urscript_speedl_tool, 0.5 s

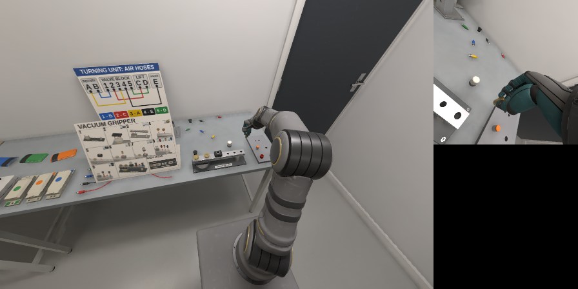R 159 516 572, 0 100 1, -19 0 98, 4, tips 13 30 104, 18 47 105, 3 46 105. Base. Camera 1517, 0 72 69, 100 0 0

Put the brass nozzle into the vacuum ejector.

speedl(in_tool([0.218, -0.049, 0.000, 0.00, 0.01, -0.61]), a=5)
rq_move(255)
set_thumb([-0.001, 0.001, 0.000])
set_index([0.000, 0.000, 0.000])
set_middle([0.000, 0.000, 0.000])
set_base([0.000, 0.000, 0.000])
